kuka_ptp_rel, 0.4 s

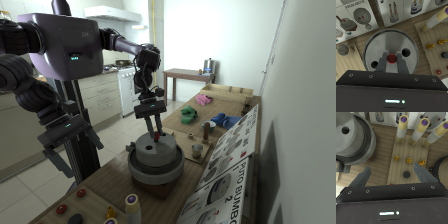R joints 66 78 -79 117 -52 -21 -74, 505 -293 223, 49 13 -86, 26 -97 0, 110. L joints 75 7 -80 68 -67 -29 -66, 607 -73 218, 39 -20 -90, -44 -90 0, 24. Torso joints 844. Base. Camera 887 -483 537, -45 79 -42, 87 49 1

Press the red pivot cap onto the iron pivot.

R: PTP_REL {A1 -0.03, A2 -0.04, A3 -0.02, A4 -0.22, A5 0.08, A6 0.13, A7 -0.14}
L: PTP_REL {A1 -1.36, A2 -0.45, A3 -1.29, A4 -1.38, A5 2.59, A6 -0.19, A7 -1.53}
L: GRIP(0.0)
